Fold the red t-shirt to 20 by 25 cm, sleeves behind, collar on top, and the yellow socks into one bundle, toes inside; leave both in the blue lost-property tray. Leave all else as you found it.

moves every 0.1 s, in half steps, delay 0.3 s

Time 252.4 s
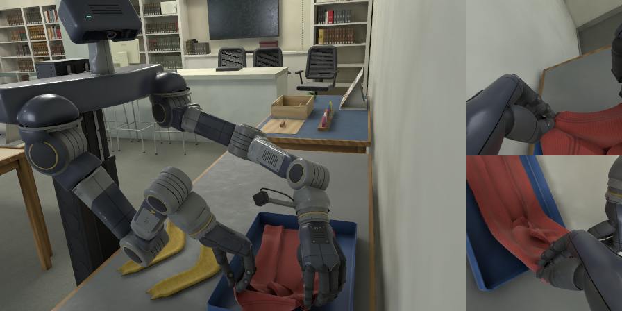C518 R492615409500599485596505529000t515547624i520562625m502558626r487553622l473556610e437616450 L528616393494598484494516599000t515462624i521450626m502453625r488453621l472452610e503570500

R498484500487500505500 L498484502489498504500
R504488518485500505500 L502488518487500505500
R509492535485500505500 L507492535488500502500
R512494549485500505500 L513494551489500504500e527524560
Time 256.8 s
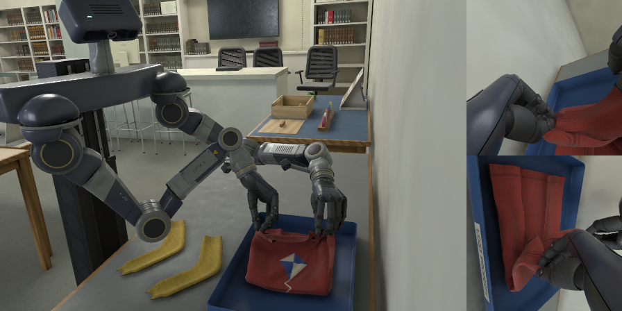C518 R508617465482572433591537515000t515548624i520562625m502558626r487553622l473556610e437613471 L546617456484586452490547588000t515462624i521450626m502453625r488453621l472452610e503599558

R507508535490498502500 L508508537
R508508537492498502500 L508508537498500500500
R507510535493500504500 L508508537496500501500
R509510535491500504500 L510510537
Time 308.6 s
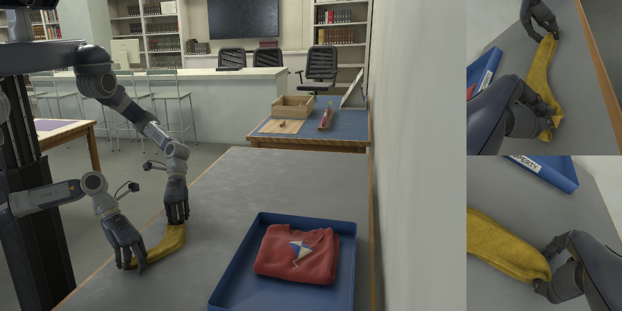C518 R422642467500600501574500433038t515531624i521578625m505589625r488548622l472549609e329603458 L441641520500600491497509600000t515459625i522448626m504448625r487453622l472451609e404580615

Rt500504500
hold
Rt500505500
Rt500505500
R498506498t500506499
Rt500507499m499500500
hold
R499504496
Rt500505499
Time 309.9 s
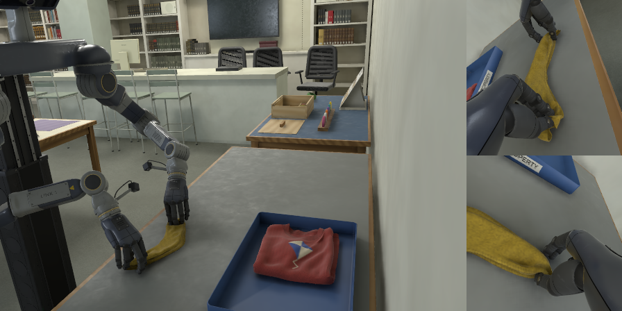C518 R422642467500600501575501433027t515541624i521577625m504589625r488547622l472549609e329603458 L441641520500600491497509600000t515459625i522448626m504448625r487453622l472451609e404580615

R498504498t500504499
Rt501512494i500493499m500496500r499526500l498519502
Rt503524488i500486498m500492500r500530500l500530500
Rt504529483i500482496m500490499
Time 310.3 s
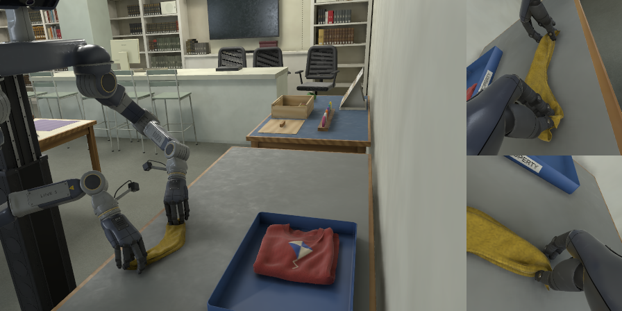C518 R422642468500600501575501433025t515543625i521578625m504589625r488547622l472549609e329603458 L441641520500600491497509600000t515459625i522448626m504448625r487453622l472451609e404580615

R498504500t503521487
Rt502517491i499485497m500494500r500502499l501503499
R498504500i499484496
Rr500499500
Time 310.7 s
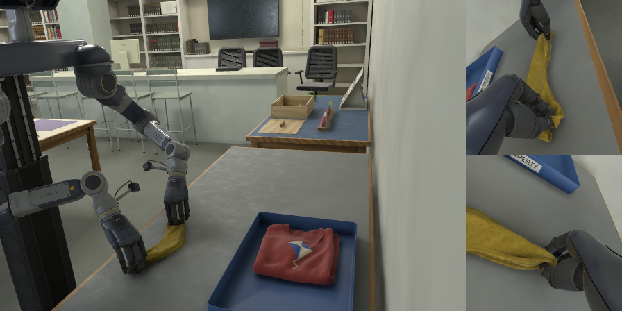C518 R422642467500600501575501433005t516558618i521573625m504583625r487574622l471575610e329603458 L441641519500600491497509600000t515459625i522448626m504448625r487453622l472451609e404580615

Rt503515492i499482496m501498499r500499500l500499500
hold
Rr500499500
Rt503515491m500498500r500499500l500499500
Rt503515491i499479495m500496500r500498500l500498500
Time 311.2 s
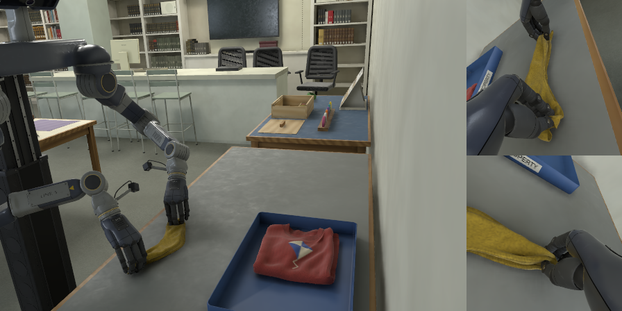C518 R422642468500600501575501433000t516562618i521575625m504578625r487576622l472578609e328603458 L441641520500600491497509600000t515459625i522448626m504448625r487453622l472451609e404580615

Rt503516491r500497500l500497500
hold
Rt503516490i499478495m500496499
R498504498
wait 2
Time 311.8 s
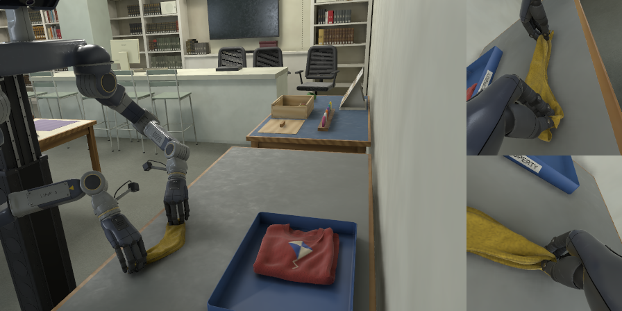C518 R422642468500600501575501433000t516564618i521576626m504578625r487573621l472574609e328603458 L441641520500600491497509600000t515459625i522448626m504448625r487453622l472451609e404580615

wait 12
R502500498
R505494495
R507486494498500500500
R508478498498498500500
R511474504
R512472508500496500500
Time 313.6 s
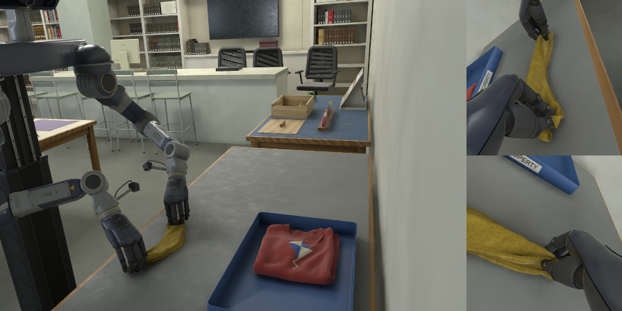C518 R423642467499600501575501433000t516563618i522576626m504577624r488572621l472574609e329603459 L441641519500600491497509600000t515459625i522448626m504448625r487453622l472451609e404580615

R513474516
R512480518500496500500
R508486517
R505490513
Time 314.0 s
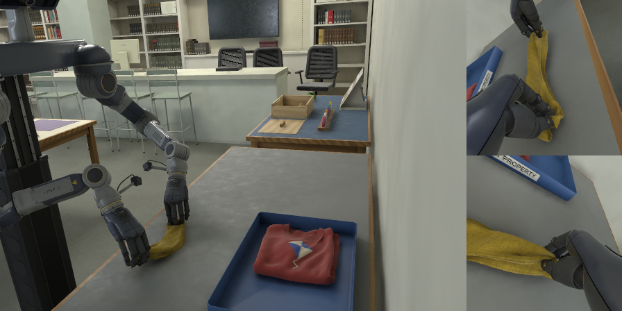C518 R425636468499600500576500435000t516563618i522576626m504577624r487572621l472574609e333604459 L441641520500600491497509600000t515459625i522448626m504448625r487453622l472451609e404580615

R502494508
hold
hold
hold
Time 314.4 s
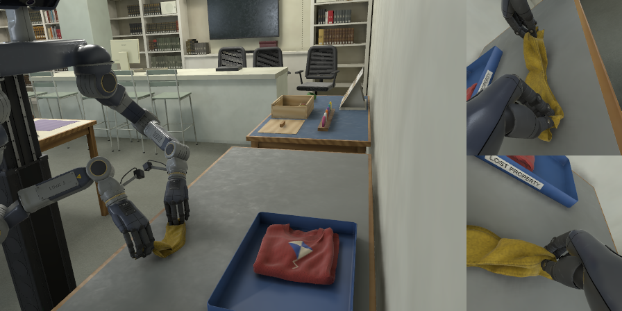C518 R427633471499600500577500436000t516563618i522576626m504577624r487572621l472574609e337605459 L441641520500600491497509600000t515459625i522448626m504448625r487453622l472451609e404580615

R487506497
R476512495500502500500
R474516493500504500500
R474518495500504500500
R479520496
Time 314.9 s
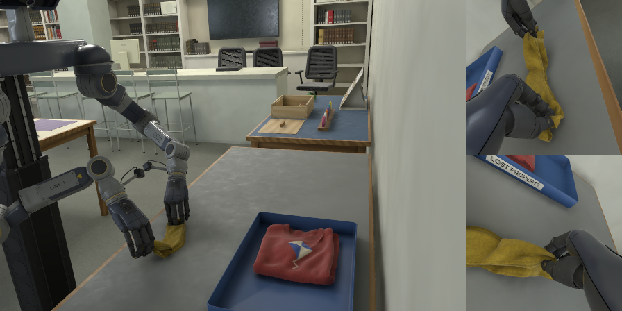C518 R426633471499600500577501436000t516563618i522576626m504577624r487572621l472574609e336605459 L441641520500600491497509600000t515459625i522448626m504448625r487453622l472451609e404580615

R481520498500502500500
R484524499
R486524501
R490516500
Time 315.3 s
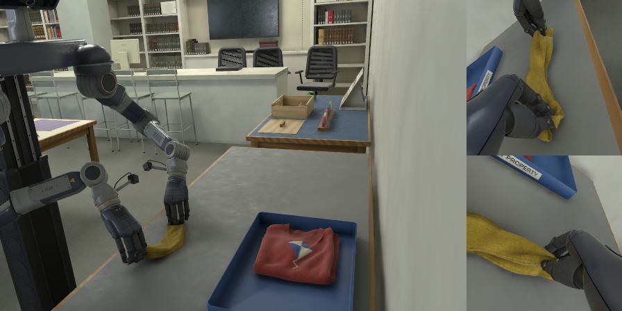C518 R422637470499600500575501434000t516563618i522576626m504577624r487572621l472574609e330604458 L441641520500600491497509600000t515459625i522448626m504448625r487453622l472451609e404580615

hold
hold
hold
Rt502510494i499480496m500497500r500501500l500501500
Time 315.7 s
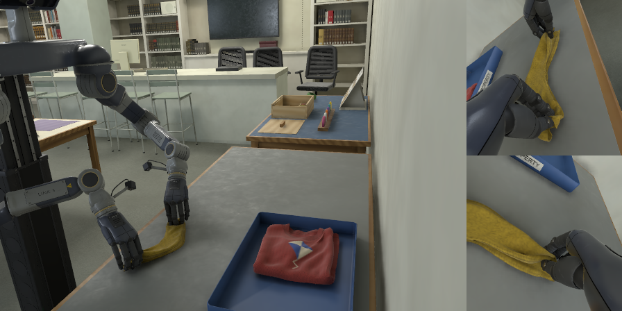C518 R419642470499600500575501434000t516563618i522576626m504577624r487572621l472574609e327603457 L441641520500600491497509600000t515459625i522448626m504448625r487453622l472451609e404580615

Rt500485504i499491498m500501500r500506500l500506501
R500500498t499460508i499505500m500506501r500511500l501509501
Rt499450506i499511500m500508501r500512500l501509500
Rt500458502i500515500l501506499
Rt500468498i500507500l500505499
Rt500479497
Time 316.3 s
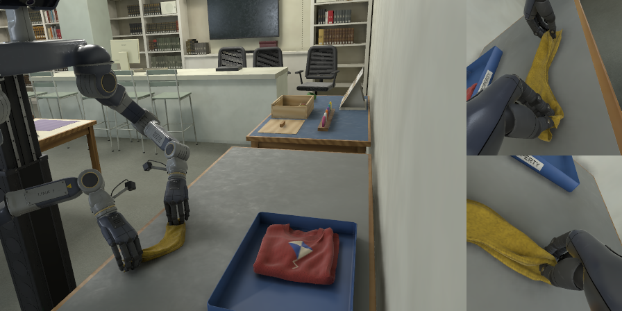C518 R419642470499600500575501434010t516550622i521572625m504578625r487578621l472580610e327603457 L441641520500600491497509600000t515459625i522448626m504448625r487453622l472451609e404580615

Rt500486497
Rt500499500
R500500500t500507502m500501500
Rt500509502
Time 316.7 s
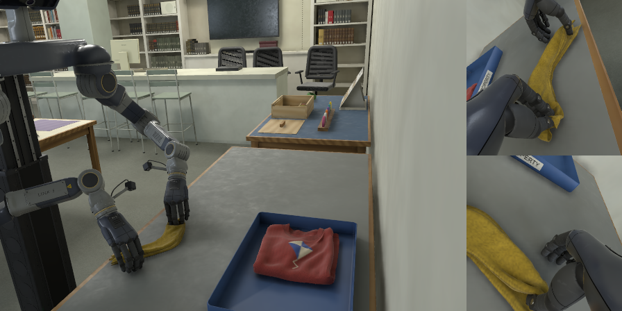C518 R419642470499600500575501434066t515504624i521586626m504585626r487586621l473588609e327603458 L441641520500600491497509600000t515459625i522448626m504448625r487453622l472451609e404580615

R502500498
Rt500503500m500501499
Rt500502500
R500500500
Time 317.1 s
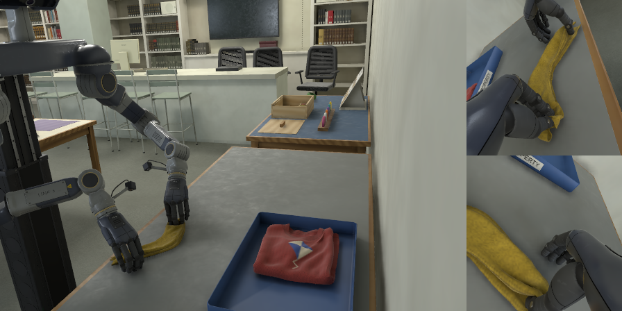C518 R419642470499600500575501434065t515505624i521585626m504585626r487586621l473588609e327603458 L441641520500600491497509600000t515459625i522448626m504448625r487453622l472451609e404580615

R502500498
Rm500500501
hold
R500500500
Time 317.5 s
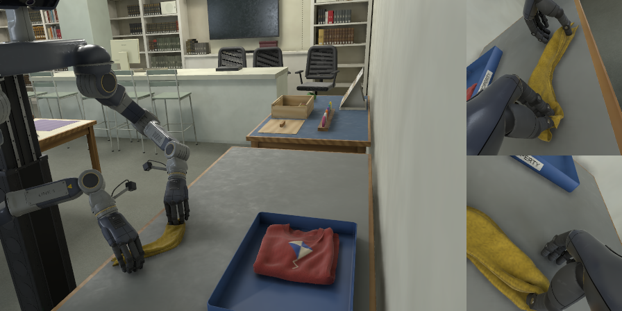C518 R419642469499600500575501434063t515508624i521585626m504586625r487586621l473588609e327603458 L441641520500600491497509600000t515459625i522448626m504448625r487453622l472451609e404580615

R502500500
hold
R500500498t500501500
R500500498
R500500498
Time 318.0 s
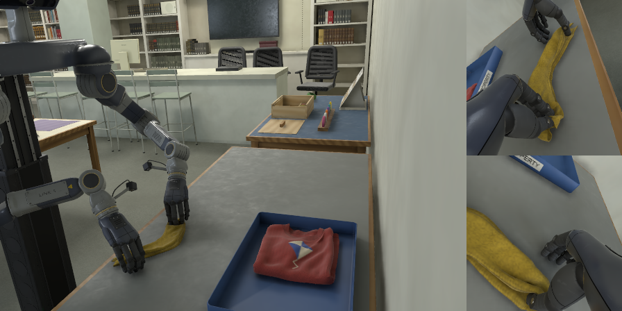C518 R420642469499600500575501434063t515508624i521585626m504586626r487586621l473588609e327603458 L441641520500600491497509600000t515459625i522448626m504448625r487453622l472451609e404580615

R502500498
Rm500500499
hold
hold
R498490500500496500500t500509500i500493499m500492500r500491500l500491500
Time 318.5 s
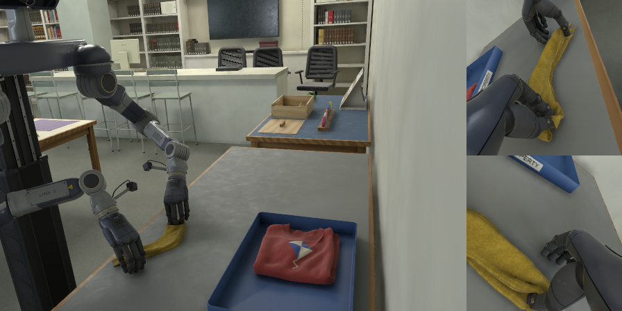C518 R420642469499600500575501434062t515508624i521585626m504586626r487586621l473588609e328603458 L441641520500600491497509600000t515459625i522448626m504448625r487453622l472451609e404580615

R498480498500490500500t500512500i500490500m500488501r500488500l500488500
R496470499500482500500t500511500i500489500m500488501r500489500l500489500
R496466501500478498500t500504500i500498500m501500500r500496500l500497500
R494474501500474498500t501514498i500492499m500497499r500496500l500496500
R494486499500470500500t500500499i500498500
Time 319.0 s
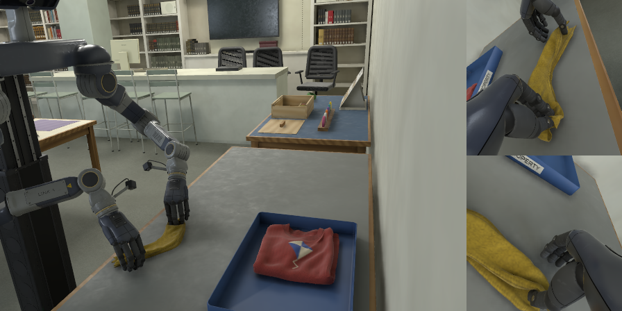C518 R420640469499600500576501435054t515513624i521582625m504582625r487581622l473583610e327603458 L441641520500600491497509600000t515459625i522448626m504448625r487453622l472451609e404580615

R494490501500468498500t500509498i500492499m500494499r500494500l500494500
R494492501500468498500t499495501i500501500m500499500r500501500l500501500
R492492502500468498500
R492492502502468498500m500501501
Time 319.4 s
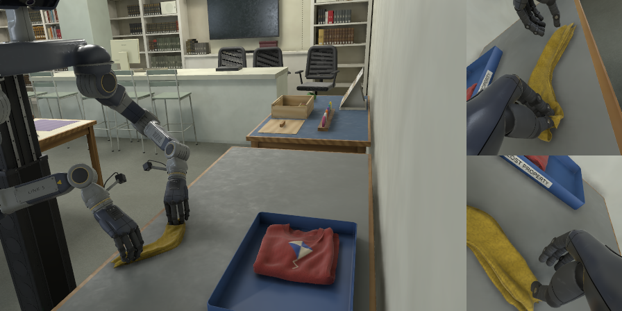C518 R419634469500600500588500453031t516526623i521572625m504573625r487572622l473574609e323601458 L441641520500600491497509600000t515459625i522448626m504448625r487453622l472451609e404580615

R492494502500468500500
R492494502500468500500
R490496502500468498500
R490496502500468498500
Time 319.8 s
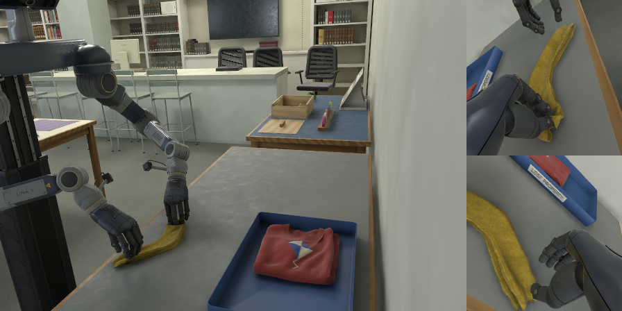C518 R418633469501600500597499476035t515522624i521572625m504572625r487573622l472574609e318599457 L441641520500600491497509600000t515459625i522448626m504448625r487453622l472451609e404580615

R492496502502468498500
R492498502502470500500
R491498504500470500500
R489498504500468498500
